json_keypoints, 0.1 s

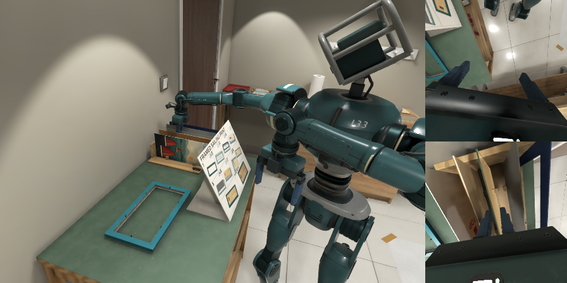R 142 -775 147, 0 -12 -99, -88 -48 6, 19. L 351 -31 310, 0 0 -100, 0 100 0, 110. Base. Camera 894 251 744, -63 -63 -45, -73 68 6
{"right": {"points": [142.2, -761.1, 266.4, 159.2, -765.8, 146.1, 125.2, -784.4, 148.3]}, "left": {"points": [351.0, -30.6, 429.9, 351.0, 34.4, 309.9, 351.1, -95.6, 310.0]}, "base": [0.0, 0.0, 0.000]}

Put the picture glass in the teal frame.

{"right": {"points": [140.6, -762.3, 236.4, 157.4, -766.7, 116.1, 123.3, -785.2, 118.3]}, "left": {"points": [350.9, -30.5, 429.6, 350.9, 34.4, 309.6, 350.9, -95.6, 309.6]}, "base": [0.1, 0.3, 0.000]}
